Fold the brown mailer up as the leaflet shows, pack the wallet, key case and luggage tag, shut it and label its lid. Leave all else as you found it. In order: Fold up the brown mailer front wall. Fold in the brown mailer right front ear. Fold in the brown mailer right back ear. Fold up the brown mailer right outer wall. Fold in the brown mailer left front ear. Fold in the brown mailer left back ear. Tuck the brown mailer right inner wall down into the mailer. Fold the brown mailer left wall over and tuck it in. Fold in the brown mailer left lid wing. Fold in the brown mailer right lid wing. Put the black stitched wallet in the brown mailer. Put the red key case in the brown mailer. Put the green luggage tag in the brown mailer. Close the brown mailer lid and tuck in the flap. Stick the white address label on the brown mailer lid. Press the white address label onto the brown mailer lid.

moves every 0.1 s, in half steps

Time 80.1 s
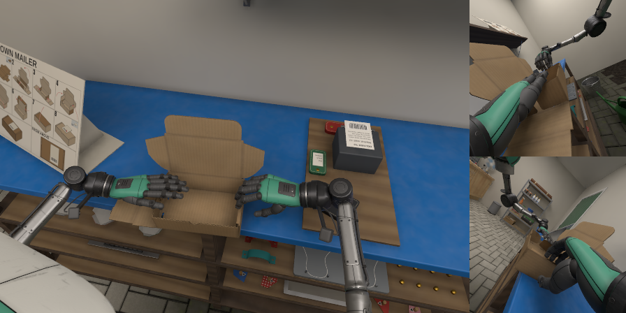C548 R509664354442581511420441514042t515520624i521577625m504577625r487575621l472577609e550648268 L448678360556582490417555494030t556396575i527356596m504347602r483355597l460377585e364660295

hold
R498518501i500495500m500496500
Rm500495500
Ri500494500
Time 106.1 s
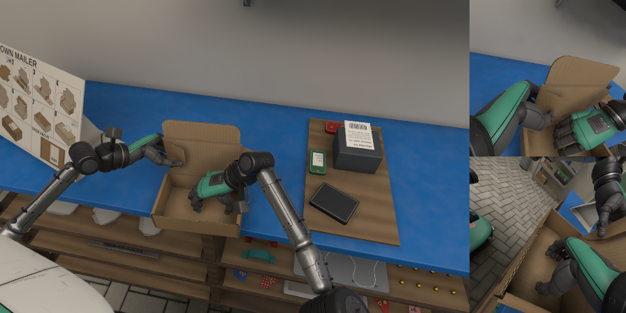C548 R484674360499600501401499514060t514508624i521583625m504584625r487584621l472587609e542641285 L464648379581557488486500401008t515461622i521438624m504437624r488439622l472438609e366653305

Lt500496499
Lt500498499i500502500
Lt500499500i500501500
L495502504t500501500i500499500m500499500r500499500l500499500
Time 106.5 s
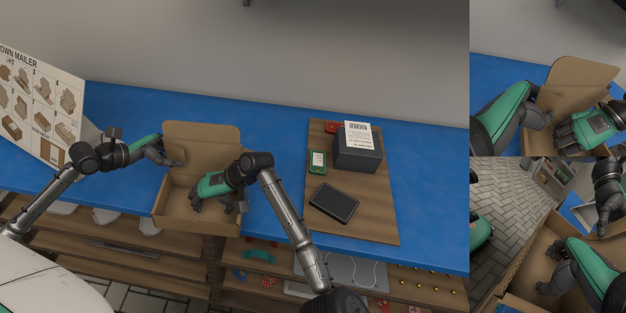C548 R484674360499600501401499514060t514508624i521583625m504584625r487584621l472587609e542641285 L464648379581557488486500401009t515461622i521438624m504437624r488439622l472438609e366653305

L482502504t500502500i500498500m500498500r500498500l500498500
R498510496 L463502506t500499500i500500499m500499500r500499500l500499500
R489470494t501500500i500502500m500501500r500502500l500501500 L442502508t500499500i500500499l500499500
R484434490498502501500t501506500i501495500m500496500r500495500l500495500 L425502510t500502499i500496500m500496500r500496500l500496500
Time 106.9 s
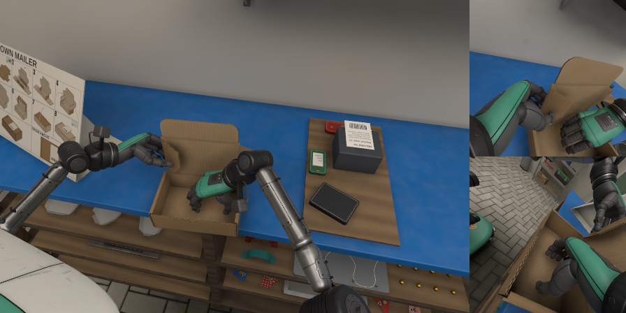C548 R483671360499600500401499514060t515509624i521584625m504584625r487585621l472587609e542641286 L456648380581557488486500401013t515464623i521436624m504436624r487438622l472436609e361652303

R493418485499504503500t500506500i501495500m500495500 L406500510t500511500i500491501m500494500r500494499l500490500
R509430481497506503500t500506500i500495500l500495500 L404500495i500494501m500497501r500493500l500492500e434476466
R517442479497506503500t500502500i500499500m500500501r500497500l500497500 L426500459499500503500t500514501i500491501m500493501r500490500l500490500
R525450482496510506500t501512499i500493499m500497500 L455500424501500506500t500513501i500490500m500490500r500488500l501490500
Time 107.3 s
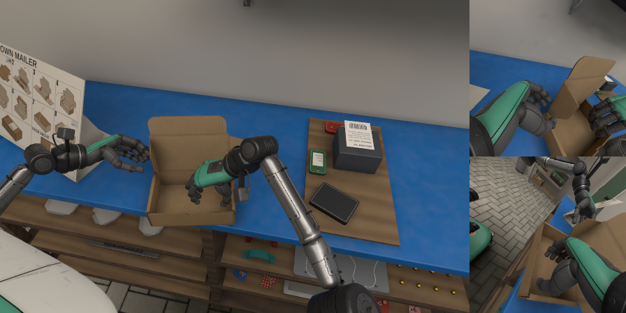C548 R484657356497600499402497518049t515515624i521579625m504580625r487579621l473581609e545637286 L439648376580558488486500401036t515478623i521425625m504428625r487427622l472424610e349648296

R545464482492518510500t500502500i500498500 L468500405501500506500i500493500m500491500
R564478482487526515500t500507500i500495500 L478498402501500513500i500498500
R572484480486528517500t500496501i500502501 L505500404501502526500
R572486480487530519500i500502500 L522502418502502530500l500499500
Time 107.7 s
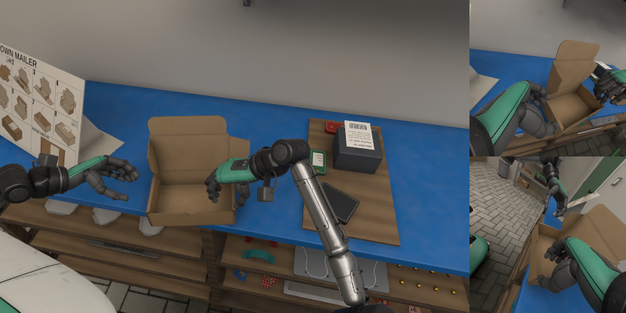C548 R496652352486599493407490535041t515520624i521575626m504577625r487578621l473580609e552636279 L437648357572568489486499401049t515485624i521421625m504421625r487420621l473419609e337643285

R573486482487530519500 L521502453500502520500
R570488484484530518500t500498500 L514502483499500513500
R560492493484530518500e528492459 L527500497501502517500
R551498501486530517500 L546500495503502527500
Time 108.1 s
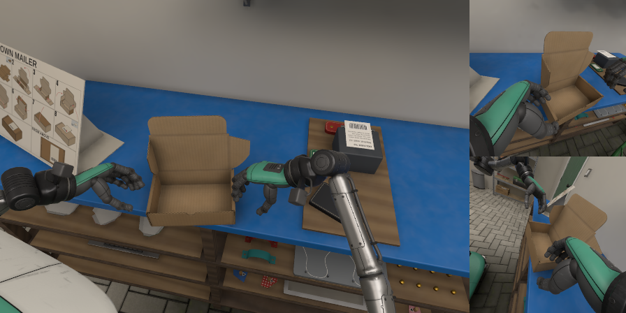C548 R509650349471595488419483555045t515517624i521577625m504577625r487578621l473580609e559636269 L441649353564576489485499401049t515485624i521421625m504421625r487420621l473418609e339643289

R548500505486530517500 L556500492504502533500
R547500503486530517500 L558502492504500533500
R549500502487532519500 L555502491504500533500
R547498503487532519500 L554500493504500533500
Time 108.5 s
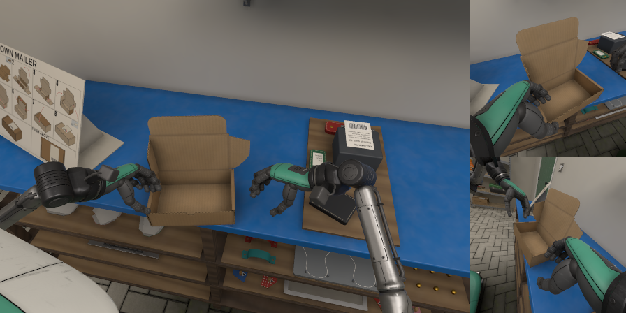C548 R517649350459590486433480571045t515517624i521577625m504577625r487578621l473580609e562635262 L450650351547588491486498401049t515485624i521421625m504421625r487420621l473418609e353645303

R547498503486530517500 L554500498503500531500
R543498507486530517500 L556502503503502531500
R527500521487532519500 L556502503502502530500
R512500532485534520500 L556502503504500529500
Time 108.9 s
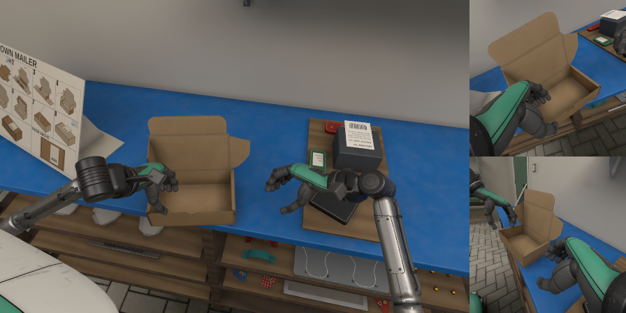C548 R524649353443581489455480587045t515517624i521577625m504577625r487578621l473580609e563635258 L462650352525597493486497401049t515485624i521421625m504421625r487420621l473418609e370643316

R505500540485534520500 L554502504504500529500
R505500540485534520500 L554506508504500529500
R505500540485534520500 L552516518504500523500
R506498537485534520500 L552526527504500518500
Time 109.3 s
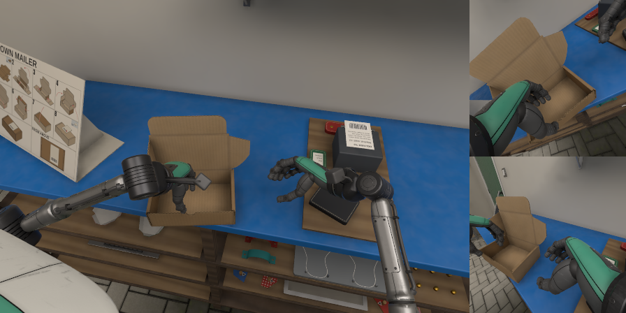C548 R525648361430571496480486597045t515517624i521577625m504577625r487578621l473580609e562637259 L472653355507600495486496401049t515485624i521421625m504421625r487420621l473418609e386638322

R504498538487534519500 L550530532503500516500e554478513
R504500542486532517500 L544536529502500514500e541470517
R500500553488530517500 L529554520e517482508
R498500563489526514500 L515572513e500508496
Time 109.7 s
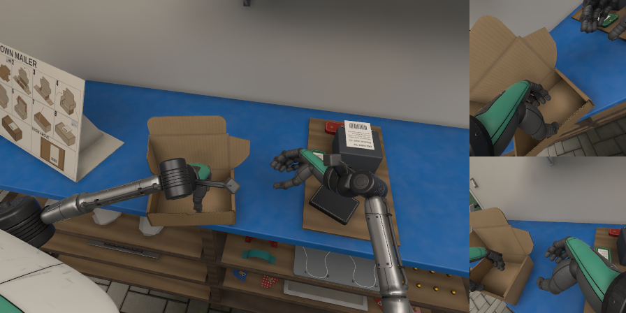C548 R525648371422562505502494600045t515517624i521577625m504577625r487578621l473580609e561638261 L479660360499600497486496401053t512490624i521421625m504421625r487420621l473418609e395634325

R496498568491526513500 L509578509e496524486
R487506568490522511500 L505598506t504491501e495536485
R468510565 L503594516t508478501
R458510557497504503500 L500584520t508486503i499500500m500500501r500503500l500502500
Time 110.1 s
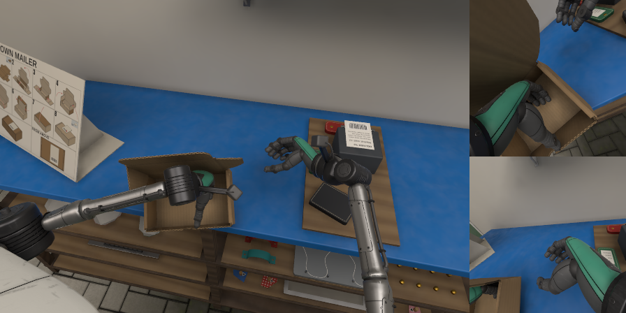C548 R520647382419558511514499599045t515517624i521577625m504577625r487578621l473580609e556638270 L481666358500600493485493401074t506515621i521426624m504425624r487420621l473418609e396635324

R517510499500498500500 L503508512498500501500t508483505i500499501m500498501r500506500l500506500 B500500500
Lt509481505
hold
hold
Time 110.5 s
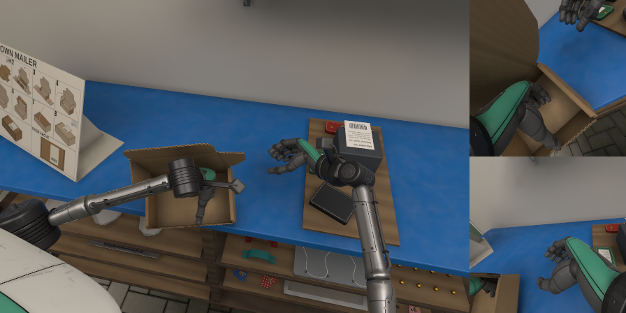C548 R524648381419557511513499599045t515517624i521577625m504577625r487578621l473580609e557639269 L482666359498599490485489402074t508514621i521425625m504423625r487426621l473424609e397635324

hold
L497510503
L499510503
L499508503
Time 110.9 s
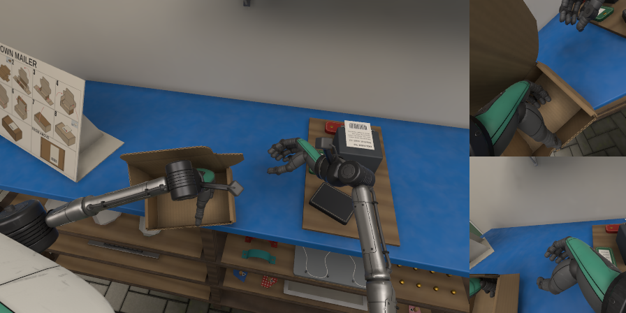C548 R524648380419558511513499599045t515517624i521577625m504577625r487578621l473580609e557639269 L481665359499600491485491402074t509513622i521425625m504422625r487426621l473424609e397635324

L498506501
hold
L498504501
hold
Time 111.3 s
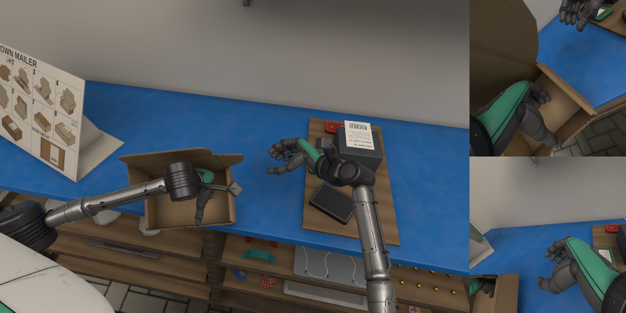C548 R524648380419558511513499599045t515517624i521577625m504577625r487578621l473580609e557639269 L481665358499600491485491402072t509511622i521425625m504422625r487426621l473424609e396635324

L498502501
L498502501
L498500501
L499498507
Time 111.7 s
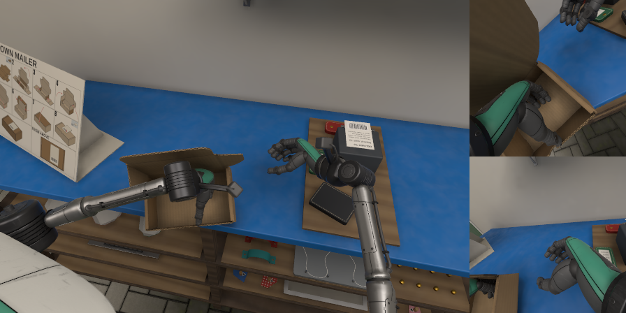C548 R524648380419558511513499599045t515517624i521577625m504577625r487578621l473580609e557639269 L481665358499600492485492401070t511509623i521425625m504422625r487426621l473424609e396635324

L498494514
L499490522
L498490525
L499490527t503487502i500502499m500502500r500499500l500499500
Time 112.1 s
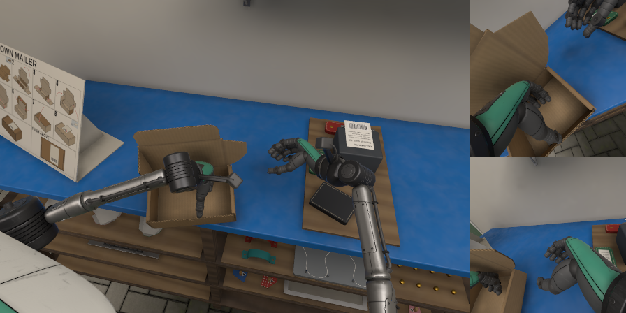C548 R524648380419558511513499599045t515517624i521577625m504577625r487578621l473580609e557639269 L481662362499600492485492401067t513505624i521425625m504422625r487426621l473424609e397634325

L498494521t503487502e495488504
Lt502488502i500503500m500503500
Lt501489501i500503500
Lt501488501i500503500m500502500
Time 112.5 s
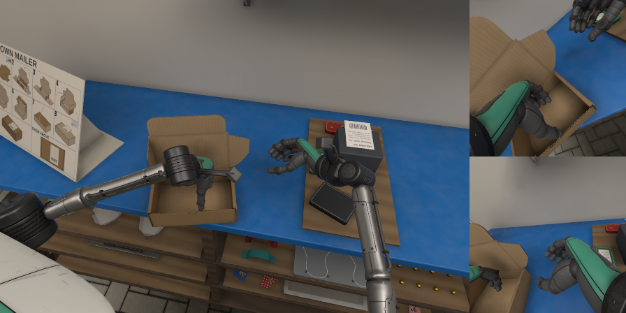C548 R524648380419558511513499599045t515517624i521577625m504577625r487578621l473580609e557638269 L481661364499600492485492401056t514499625i521429625m504425625r487425621l473423610e397632325

L501500502500500500500t501487500i500503499m500502499
R501500502 Lt501486500i500503499m500502499
Lt501486500i500504500m500503500
Lt501488498i500504500m500503500
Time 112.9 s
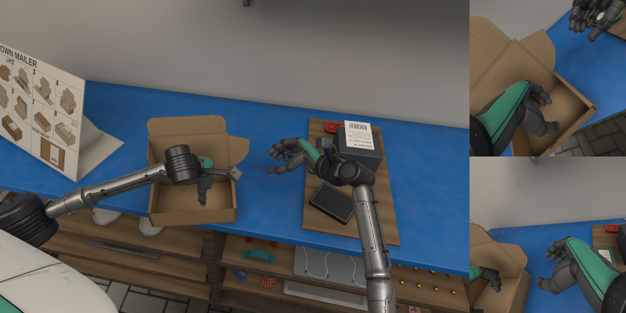C548 R524648381419558511513499599045t515517624i521577625m504577625r487578621l473580609e557638269 L481661365499600491485491401040t515485625i521432624m504428624r487425621l473423610e397631325

Lt501485497m500503500
R493498519500494500500 L492508501502494499500t499504499i500487501m500492501r500495500l500495500
R480502557500484500500 L481526511504480500500
R461502588500474500500 L472546517506470499500t499510501
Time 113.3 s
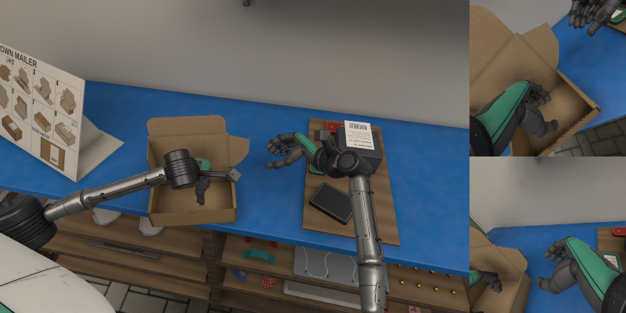C548 R522648387418557505506499600045t515517624i521577625m504577625r487578621l473580609e553638275 L479664365499600494494494400046t515484624i521422625m504422625r487421621l473419610e396633325

R446502590500472500500 L472560515506470499500
R437498574499478498500 L478562505506476499500
R430498549499488498500 L488548499
R434496528 L497532499
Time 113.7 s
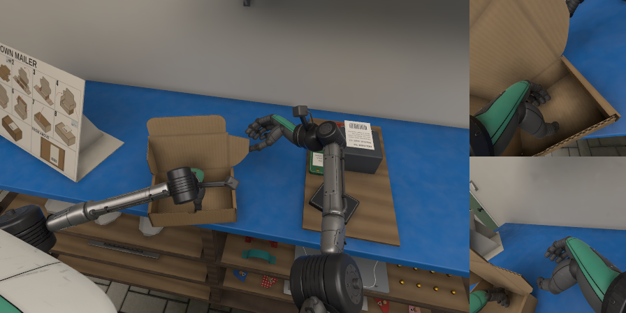C548 R509648400418557494492500600045t515517624i521577625m504577625r487578621l473580609e538628296 L475675367501600497507497400050t515486624i521421625m504421625r487420621l473418610e395638322

R459500512 L500520500
L499520498
L499520498
Lm500498501
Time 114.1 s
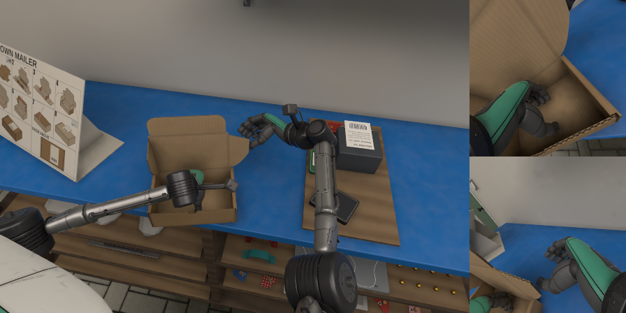C548 R505648401418558494493500600045t515517624i521577625m504577625r487578621l473580609e536628297 L475675367501600499507499400049t515486624i521422625m504422625r487420621l473418610e394639322

hold
Li501498501
hold
Lm500497501
R502502504
R502504505 Li501497501
hold
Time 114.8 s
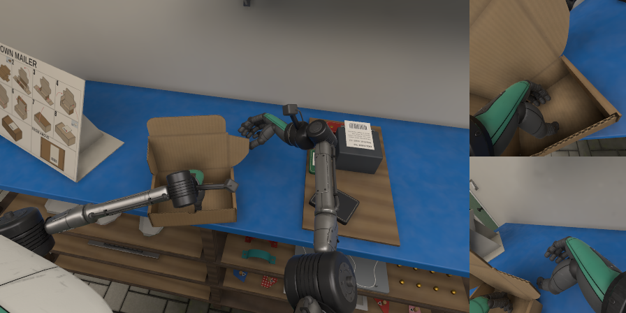C548 R506648401419558494493500600045t515517624i521577625m504577625r487578621l473580609e535628297 L475675367501600499507499400049t515486624i521422625m504422625r487420621l473418610e394639322

Lm500496501
hold
hold
R498502472t500497500i500503500m500503500r500502500l500502500 Li501496500
R495502441l500503500 L500520500m500497501
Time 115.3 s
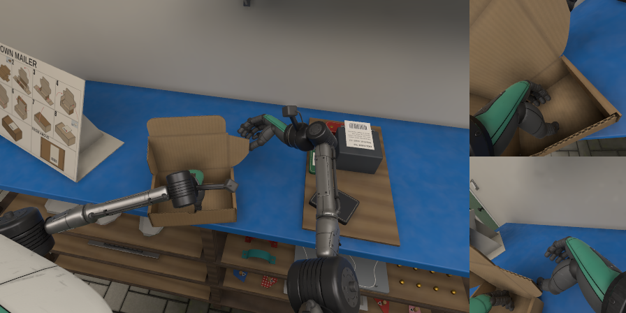C548 R505648398419558494493500600048t515516624i521579625m504579625r487579621l473581609e537630296 L475675367501600499507499400049t515486624i521422625m504421625r487420621l473418610e394639322

R489504428t500496500i500503500m500504500r500503500l500504500e560552424 L502520499495500502500
R478500437t500498500i500500501m500500501r501500500l500501500 Lm500496502
R470500452i500499500m500499500l500499500
R464502464t502499500i500497500m500497500r500497500l500498500
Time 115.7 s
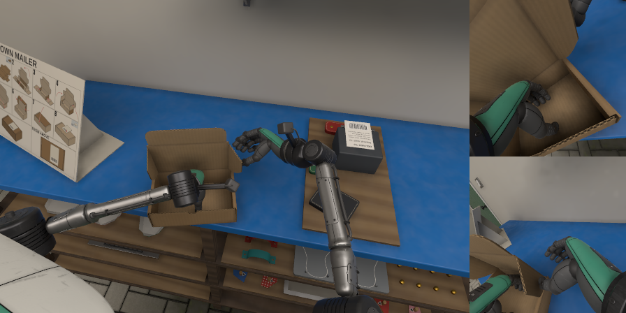C548 R501648386419558495493500600045t512518624i521579626m504580625r488580621l473582609e547638283 L475675367501600499508499400051t514486624i521420625m504421625r487420621l473418610e395639322

R465500481t503501501m500499500l500497500 Lt501499500i501497501
R465502491t503500501i500497500m500497500
R465502500t502501500i500498500m500499500r500497500l500496500
R462502504t502507499i500495499m500497499r500495500l500494500 Lt501499500i501499500
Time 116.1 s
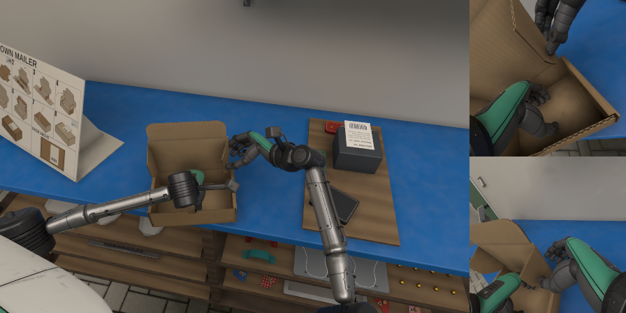C548 R494648383419558494493500600041t513520624i521576625m504577625r487576621l473578609e547640281 L475675367501600499508499400050t515486624i521419626m504421625r487420621l473418610e395639322

R469502505t503515497i500492499m500495499
R477502504t503514497i500492499m500495499r500495500l500496500
R483502506t502503500i500498500m500499500r500497500 Lt502500500i501500500
R484502507i500499500m500498500r500495500l500495500
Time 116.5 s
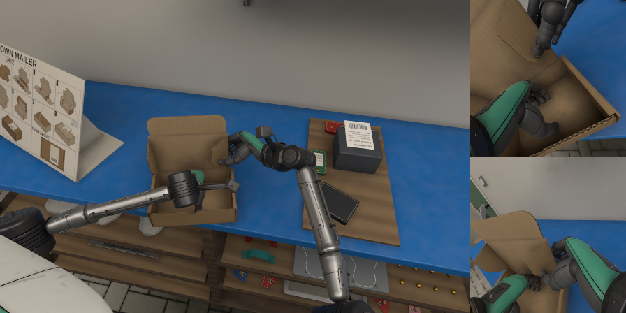C548 R490648383418558494493500600023t515533622i521568624m504573624r487571621l473574609e546641281 L475675367501600499508499400051t515486624i521419625m504421625r487420621l473418610e395639322

R486502508r500496500
R488502508 Li500501501m501495502
R490502507t501501500i500499500m500498500r500498500l500498500
R490502507 Lt501499500
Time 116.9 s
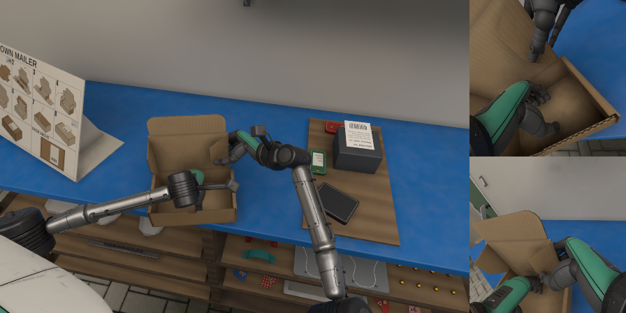C548 R487648384418558494493500600025t514529623i521568624m504570624r487567621l473569609e545641282 L475675367501600500508500400051t516486624i521420626m504420625r487420621l473418610e395639322

R493502508t501502500r500499500 L499520498i500501500
R494502507i500499500r500499500l500499500 Lt499500500
R494502507t501503500m500499500 Lm500497501
R494502507t501504499i500498500m500498500r500499500l500499500
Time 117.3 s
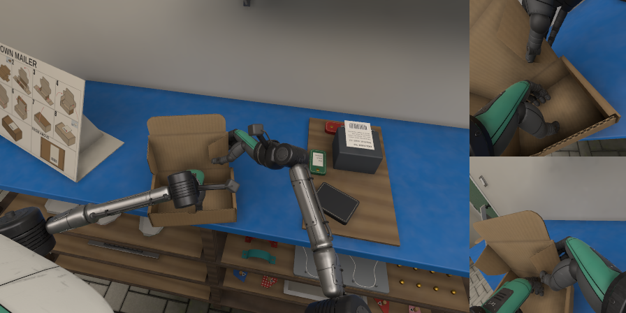C548 R486648385418558494493500600022t515530623i521567624m504569624r488566621l473568609e544641283 L475675367501600500508500400051t516486624i521420626m505419625r487420621l473418610e395639322

Rt501505499i500498500r500499500l500499500 Lt498500500
Rt501506499i500497500m500498500r500499500l500498500 Li500502499
Rt501506499i500497500m500498500r500499500 Lm499498501
Rt502507499i500496500m500497500r500498500l500498500
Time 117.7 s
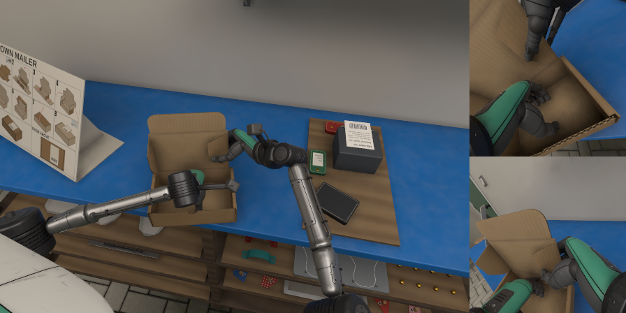C548 R486648385418558494493500600015t515535622i521563625m504567624r488564621l473566609e543641284 L475675367501600499508499400050t515485624i521421625m504419625r487420621l473418610e395639322

R501502502t502508498i500496499m500497500r500498500l500498500
Rt501509498i500495499m500497500r500497500l500497500 Lm500499502
Rt501505499i500496499r500497500 Lt498501500i501500501
Rt500501500i500497500l500498500
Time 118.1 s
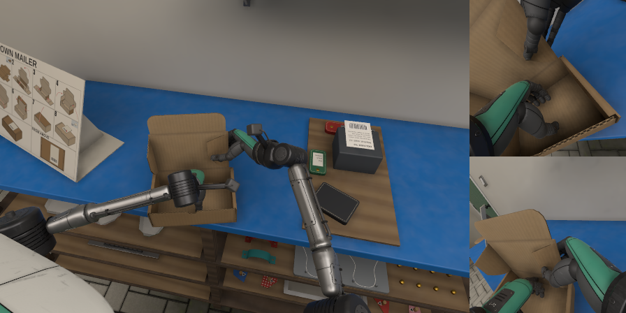C548 R486648385418558494493500600008t515539622i521561624m504563624r488561621l473563609e544641283 L475675367501600499508499400050t515486624i521422625m504420625r487420621l473418610e395638322

Rt500501500m500498500r500498500l500498500 Lm500499502
R501502502t500502500r500498500l500498500 Lm500499502
Rt500504499i499497499 Li500499500
R500502500m500499500r500498500l500498500 Lm499500502
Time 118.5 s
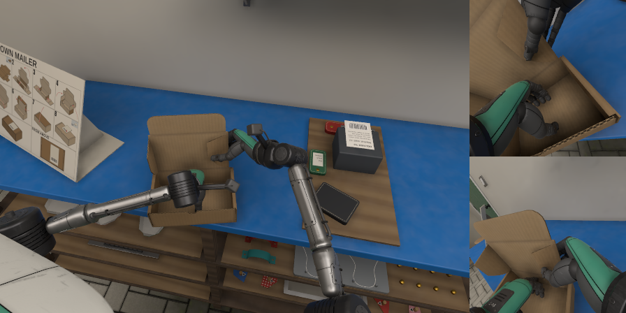C548 R486648385418558494493500600007t515539622i521560625m504562624r488559621l473561609e544641283 L475675367501600499508499400050t514486624i521422625m504420625r487420621l473418610e395639322

Rt501505499i500496499m500498500 Lt500500501i500498500
R501502502t501507498i500495499
Rt501509497i500494498m500498499r500498499
Lt501500500
Rt501510496i500494498m500498499l500499500
Rm500498500
Lm500500502
L494496496t502500499
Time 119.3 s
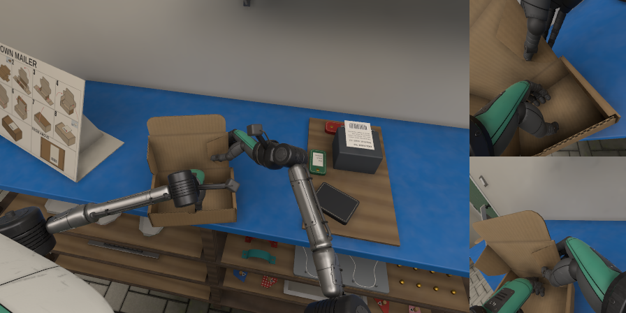C548 R486648385418558494493500600004t515540622i521559624m504559624r487559621l473559609e544641283 L475675367501600499507499400051t514486625i521420625m504420625r487420621l473418610e395638322

L485454491m500501501e490480511
L480422489t501500500e485470516
Rt500512496i499492498m500498499 L481416482m500501499e487470515
Rt500509497i499493498 L483434477t499500500m500500499
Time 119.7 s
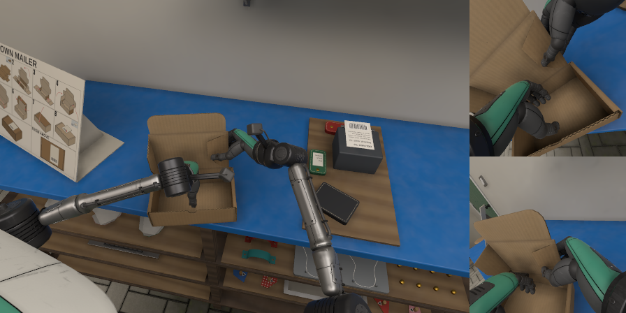C548 R486648385418558494493500600004t515540622i521559625m504559624r487558621l473559609e544641283 L472663365501600498507497400050t516486624i521420625m504421626r487420621l473418610e392634324

Rt500510497l499499500 L483444477
L480450476
Ri500493498l500499500 L473460468
R510502502t500512495i500492497m500497499 L467466462e472490502
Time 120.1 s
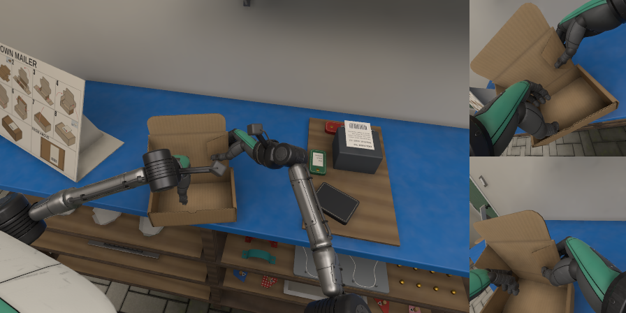C548 R486648385418557494493500600004t515540623i521559625m504559624r487558621l472558609e544641283 L468653360501600497507497400050t515486624i521420625m504421626r487420621l473418610e390632325

R528502505t501514494i500491497 L464470459e466480507
R545502508500498500500t501516494i499490497m500496499r501498499 L466474474e462470508
R550502515t501514495i499491497m500497499 L472488495e465468509
R542500514t500516494i499489497m500496499 L476494515500506500500e460472505
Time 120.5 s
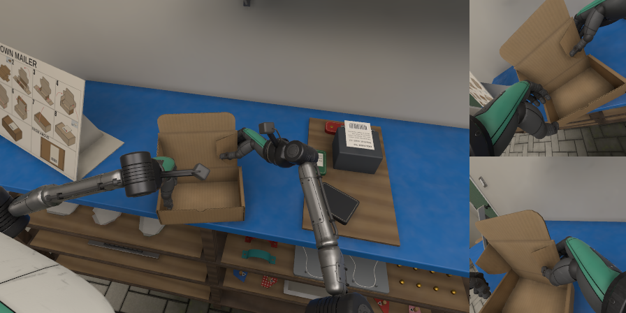C548 R493648387418557494492500600003t515540623i521559625m504559625r488558621l473558609e544640284 L461648355500600498507498400050t515486624i521420625m504421626r487420621l473418610e383627327

R521502508t500513495i500490497m500497499r500499500 L476500520501518497500e453486497
Rt500515493i500489495m500496498 L474500520503528497500e444494488
Rt500516493i499488495 L473500519505536496500
Rt500518492i499487495m501495498r500498499l500498500 L474498520505538496500
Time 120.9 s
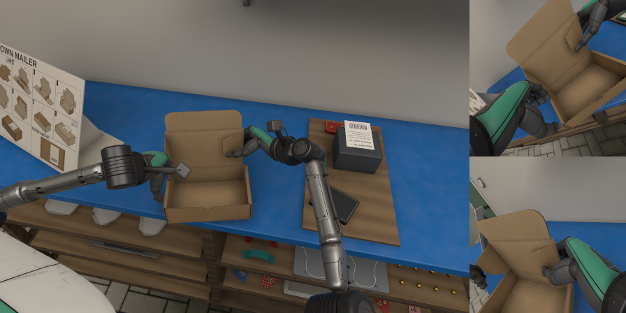C548 R496648388418557493492500600003t515540623i521559625m504559624r488558621l473558609e544639285 L456648359502600499490500400050t515486624i521420625m504421626r487420621l473418610e372625325

Rt500511496i499491497m501497499r500499500 L476500520505540496500
Rt500512495i499490497 L476498520505538496500e445510476
Rt500515494i499489496m500496498 L476500520505538496500
Rt500517493i499488496m500495498r500498499 L474500520505538496500i500501500
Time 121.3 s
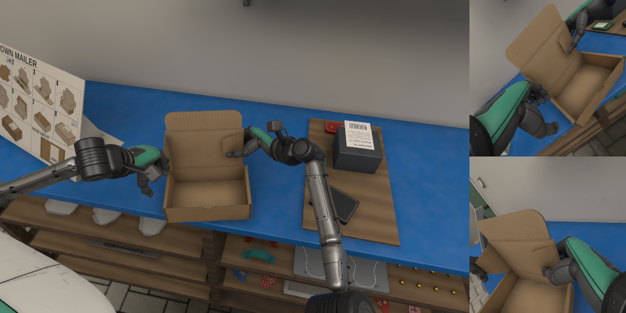C548 R496648388418557494492500600003t515540623i521559625m504559625r488558621l473556609e544639285 L452648363505600502464503407050t515486624i521420625m504421626r487420621l473418610e361626320

R500500500t500518492i500487495 L474500520506540493500
Rl500499499 L474500520506540493500
Rr500499500 L474500520505538496500i499500500
Rt499512496i499491497m500497499r500500501 L474498520505538496500
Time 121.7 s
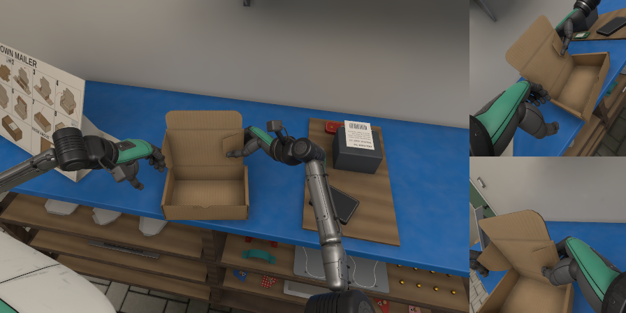C548 R496648388418557494492500600003t515540623i522559625m504558624r488557621l473555609e544639285 L447648367509600504440509420050t515486624i521421625m504421626r487420621l473418610e352626315

Rt499513495i499490497 L474498520505538496500
Rt499515494i499489496r500498499l500501500 L474498520506538495500i500499500
Rt500518493i499487496m500496499r500497499 L474498520505538496500
Rt499512495i499490497m500497499r500498499 L474498520505540496500
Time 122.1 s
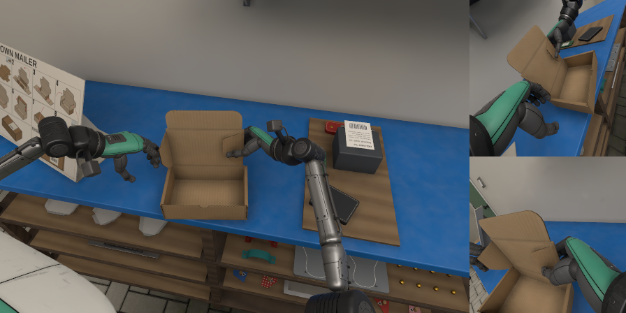C548 R496648388418557494492500600003t515540623i522559625m504558625r488557621l473556609e544639285 L442647371513599505422513439050t515486624i521421625m504421626r487420621l473418610e347625312

Ri499491497r500499500 L474500520505540496500
Rt499513495m500498499l500501500 L474500520506540495500
Rt499515494i499490496 L475500518506540495500
Rt500518493i499489496m500497499r500498499 L476498520506540495500
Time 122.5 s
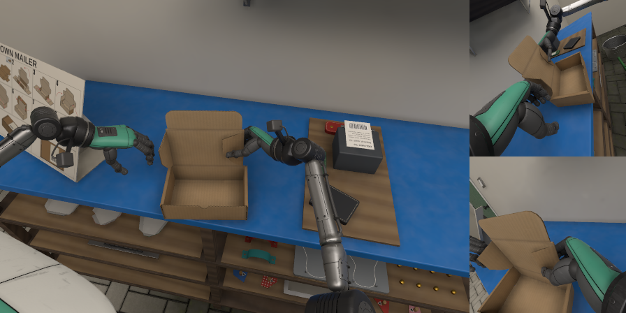C548 R496648388418557494492500600003t515539623i521559625m504558625r488557622l473557609e544639285 L437647375517598504410517460050t515486624i521421625m504421626r487420621l473418610e347625311

Rt500520491i499488495m500496498 L476498520505540496500e514498511
L481498515505530496500
L491498509504516498500
Rt499516493i500489496m501497499r500499500l500501500
